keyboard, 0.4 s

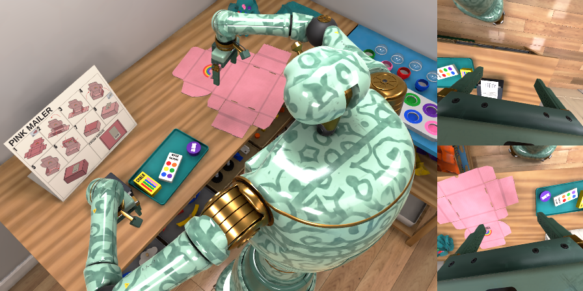R 25 1034 982, 0 100 0, -50 0 -87, 110. L -284 1119 443, 0 100 0, -71 0 -70, 110. Base. Camera 1341, 0 84 54, 100 0 0

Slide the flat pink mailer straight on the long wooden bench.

L> d43 r27 w77 q5
